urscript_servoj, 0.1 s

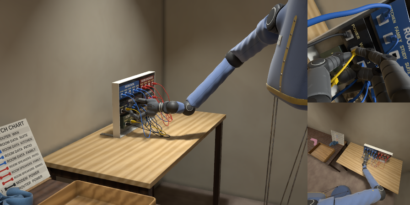R joints 18 67 -63 89 49 -24 96, 809 -713 994, 95 -31 -7, -9 -47 88, 0, tips 0 -25 169, 15 0 169, -15 -25 119. Torso joints 921. Base. Camera 765 1569 1573, -4 -97 -23, -100 4 0
servoj([0.3153, 1.1654, -1.0915, 1.5454, 0.8538, -0.4245, 1.6827])
rq_move(255)
set_thumb([0.000, -0.025, 0.169])
set_index([0.015, 0.000, 0.169])
set_middle([-0.015, -0.025, 0.119])
set_torso([0.921])
set_base([0.000, 0.000, 0.0000])

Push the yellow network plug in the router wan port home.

servoj([0.3160, 1.1628, -1.0916, 1.5430, 0.8513, -0.4236, 1.6821])
set_thumb([0.000, -0.012, 0.163])
set_index([0.015, -0.019, 0.156])
set_middle([-0.015, -0.025, 0.118])
